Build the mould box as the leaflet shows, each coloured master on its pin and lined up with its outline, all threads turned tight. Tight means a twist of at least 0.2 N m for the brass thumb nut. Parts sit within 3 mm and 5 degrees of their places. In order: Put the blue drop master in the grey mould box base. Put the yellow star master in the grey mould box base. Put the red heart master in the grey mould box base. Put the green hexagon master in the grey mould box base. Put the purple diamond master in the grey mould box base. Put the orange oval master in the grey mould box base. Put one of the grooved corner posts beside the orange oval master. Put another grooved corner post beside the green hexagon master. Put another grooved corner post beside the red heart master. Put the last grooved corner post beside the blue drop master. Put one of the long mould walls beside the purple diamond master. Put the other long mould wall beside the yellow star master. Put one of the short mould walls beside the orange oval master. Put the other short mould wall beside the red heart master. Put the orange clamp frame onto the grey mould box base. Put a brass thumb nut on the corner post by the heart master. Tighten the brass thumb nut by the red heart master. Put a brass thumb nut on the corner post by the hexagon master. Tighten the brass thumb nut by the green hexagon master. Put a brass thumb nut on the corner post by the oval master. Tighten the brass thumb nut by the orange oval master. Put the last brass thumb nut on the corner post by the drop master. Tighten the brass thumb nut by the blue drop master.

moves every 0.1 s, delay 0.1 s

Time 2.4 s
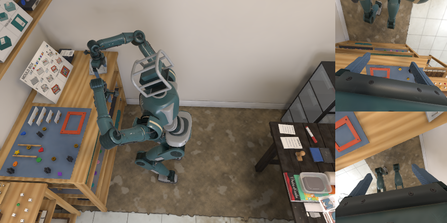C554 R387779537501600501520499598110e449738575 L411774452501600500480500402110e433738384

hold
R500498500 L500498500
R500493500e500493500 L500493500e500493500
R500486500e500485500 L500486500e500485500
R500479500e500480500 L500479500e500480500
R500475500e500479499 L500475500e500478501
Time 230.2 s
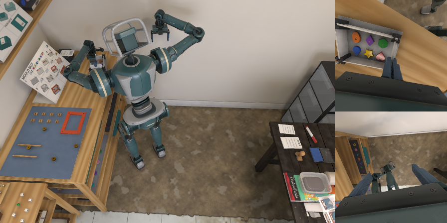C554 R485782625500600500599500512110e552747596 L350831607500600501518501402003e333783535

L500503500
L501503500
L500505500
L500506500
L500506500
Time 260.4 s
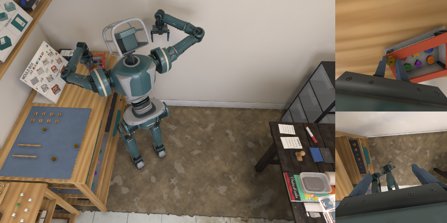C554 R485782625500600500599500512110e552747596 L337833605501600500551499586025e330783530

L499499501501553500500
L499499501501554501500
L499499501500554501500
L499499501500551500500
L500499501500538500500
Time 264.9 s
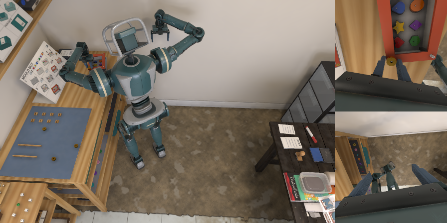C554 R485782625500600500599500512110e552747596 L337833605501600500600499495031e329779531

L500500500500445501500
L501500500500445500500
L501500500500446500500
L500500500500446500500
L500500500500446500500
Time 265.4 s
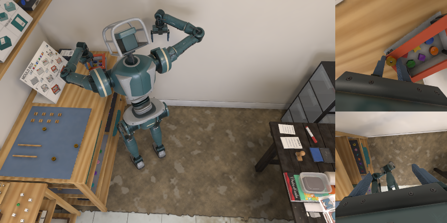C554 R485782625500600500599500512110e552747596 L337833605501600500555499583031e330782531

L500501499500446500500
L500500500500445500500
L500500500500445500500
L500501500500446500500
L500500500500446500500
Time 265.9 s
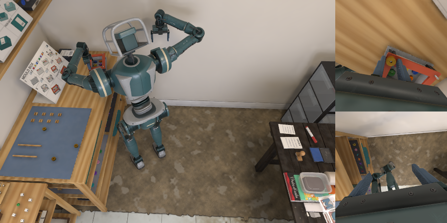C554 R485782625500600500599500512110e552747596 L337833605501600501456500590031e331786530

L500500500499450500500
L501500500500469500500
L500500500500489500500
hold
hold
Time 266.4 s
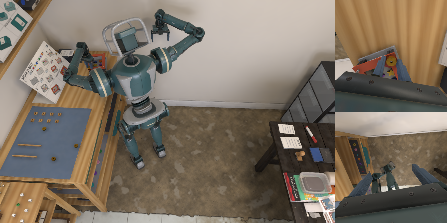C554 R485782625500600500599500512110e552747596 L337833605501600501409500541031e332788531

L501500500500501500492
L500500500500506500500
L500500500500525500500
L500500500500544500500
L500500500500553500495
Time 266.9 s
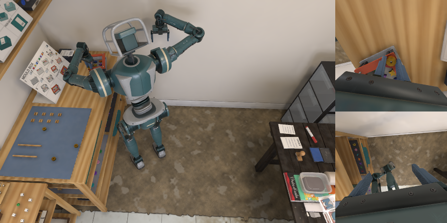C554 R485782625500600500599500512110e552747596 L337833605501600500417500556026e332787531

L500500500500554500500
L500500500500554500500
L500499500500555500500
L500499500500555500500
L500499500500552500500
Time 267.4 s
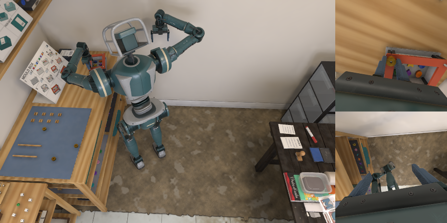C554 R485782625500600500599500512110e552747596 L337833605500600500504500600026e330784531

L500499500500539500500
L500499500500525500500
L500499500500519500500
L500499500500518500500
L500499500500518500500
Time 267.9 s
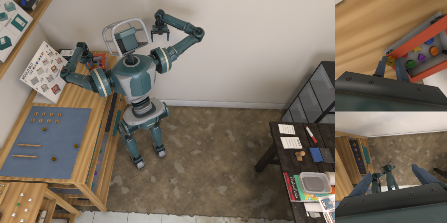C554 R485782625500600500599500512110e552747596 L337833605501600500566499575026e329782530

L500499500500520500500
L500499500500533500500
L500499500500547500500
L499499500500553500500
L499499500500554500500
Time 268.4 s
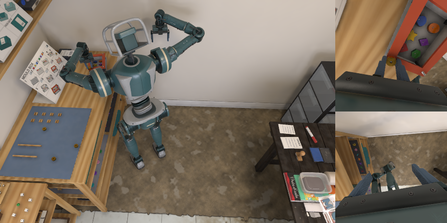C554 R485782625500600500599500512110e552747596 L337834605501600500596499528026e329780530

L499499500500554500500
L499499500500555500500
L499499500500555500500
L499499500500552500500
L499499500500539500500
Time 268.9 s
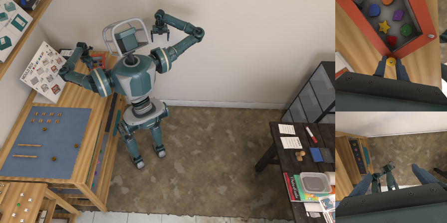C554 R485782625500600500599500512110e552747596 L337834605501600501572500431026e328778530

L499499500500525500500
L499499500500519500500
L499499500500518501500
L499499500500518501500
L499498500500520500500
